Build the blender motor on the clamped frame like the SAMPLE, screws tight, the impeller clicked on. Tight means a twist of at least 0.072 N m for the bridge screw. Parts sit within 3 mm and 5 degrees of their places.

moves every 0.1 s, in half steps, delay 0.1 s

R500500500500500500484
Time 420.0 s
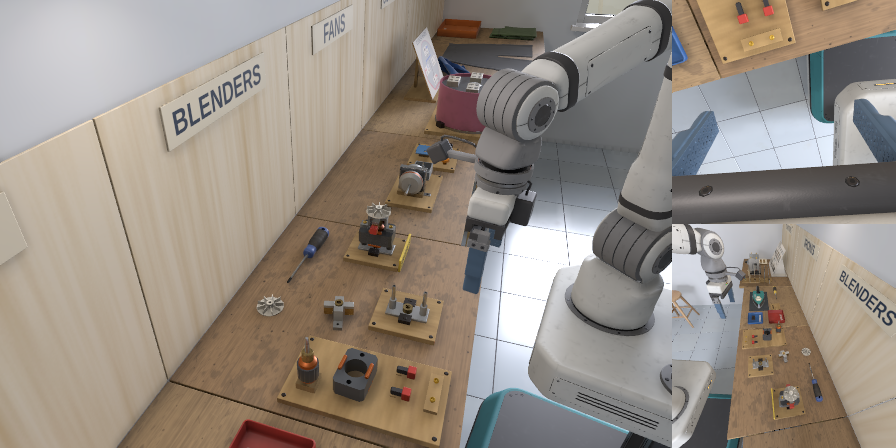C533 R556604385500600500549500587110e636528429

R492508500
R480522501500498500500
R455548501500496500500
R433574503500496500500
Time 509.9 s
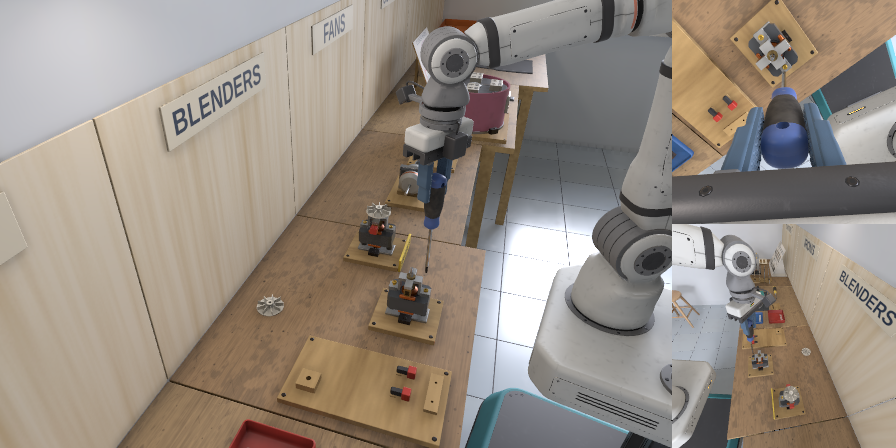C533 R544600428500600500572500569031e636528433

R490494502500388500500
R488494503500388500500
R488494503500390500500
R490494502500390500500
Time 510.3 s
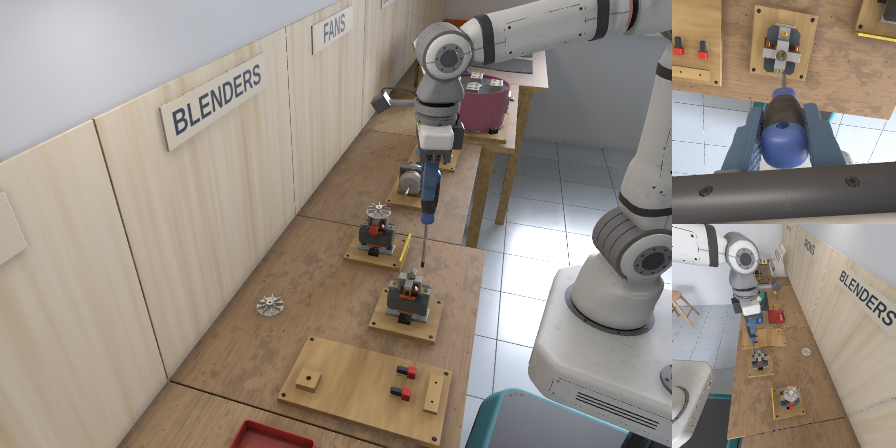C533 R542599429500600500498500600031e634528433

R490494501500388500500
R490494501500388500500
R488494503500390498500
R488494503500390498500
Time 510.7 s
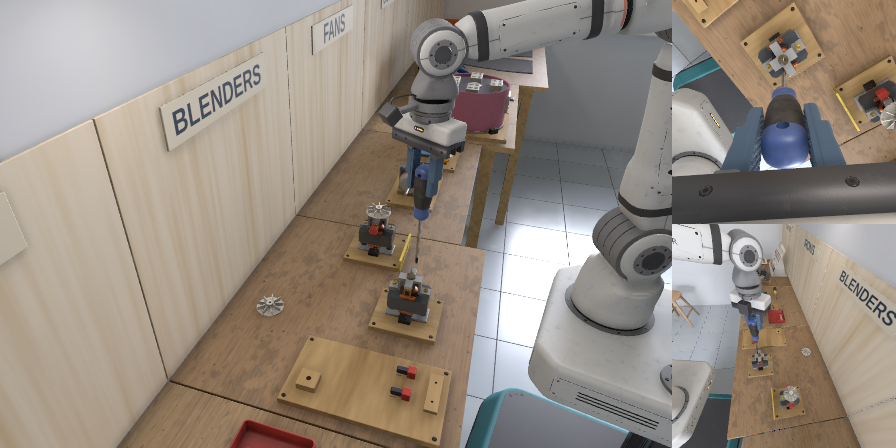C533 R540598429500600500425500567031e632528433

R490494502500390500500
R490494501500388500500
R490494502500388500500
R488496503500390500500
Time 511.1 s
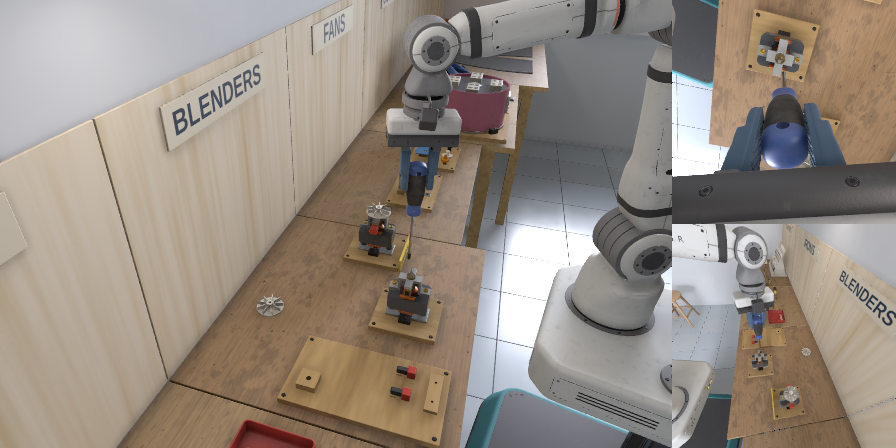C533 R538597430500600500400500491031e630528433

R490498502498390500500
R490500501500390500500
R490502501500398500500
R492506500500410500500
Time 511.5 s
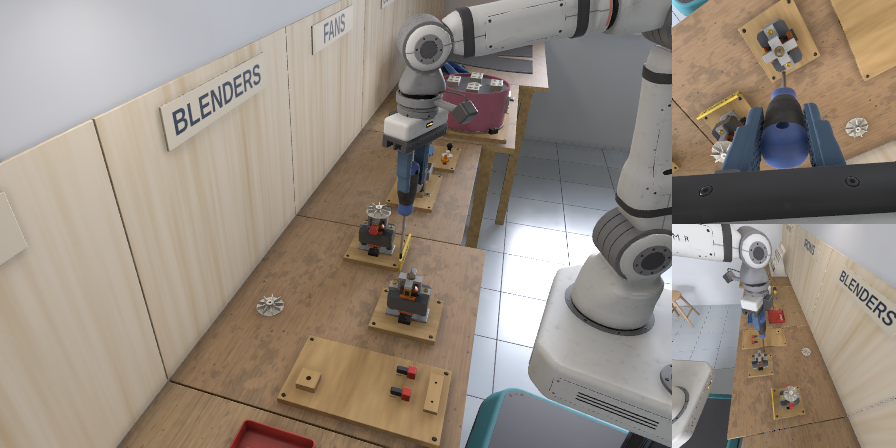C533 R535597430500600500438500422031e628529433

R494512501500436500500
R496522501500462500500
R500530500500482500500
R500534500
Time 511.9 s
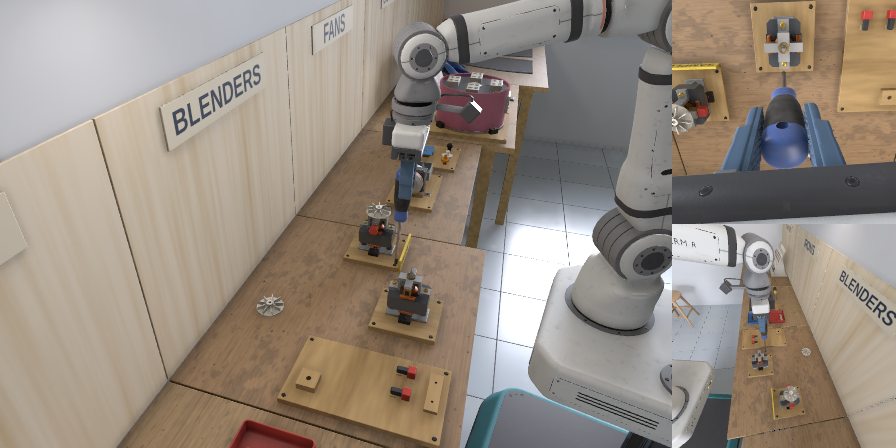C533 R534600430500600500475500403031e626529433

R500522500
hold
hold
hold
R500510498500524500500
